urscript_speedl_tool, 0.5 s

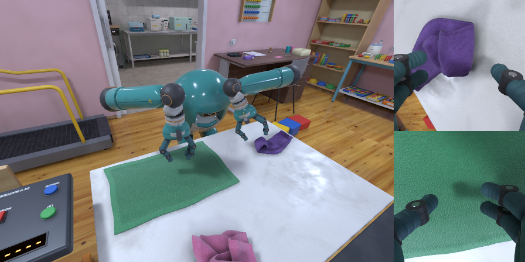R -51 449 512, 5 100 2, 94 -5 32, 46, tips 0 -32 146, 12 31 147, -12 31 147. L 264 449 666, 52 85 -8, -84 53 12, 69, tips 0 44 146, 12 -42 147, -12 -43 146. Base. Camera 1279, 2 55 83, 100 -3 0

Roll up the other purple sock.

speedl(in_tool([0.000, 0.000, 0.000, 0.00, 0.00, 0.00]), a=5) # right
rq_move(161) # right
set_thumb([0.000, 0.000, 0.000]) # right
set_index([0.000, 0.000, 0.000]) # right
set_middle([0.000, 0.000, 0.000]) # right
speedl(in_tool([0.000, 0.014, 0.067, 0.00, 0.00, 0.00]), a=5) # left
rq_move(151) # left
set_thumb([0.000, -0.015, 0.000]) # left
set_index([0.000, 0.015, 0.000]) # left
set_middle([0.000, 0.015, 0.000]) # left
set_base([0.000, 0.000, 0.000])
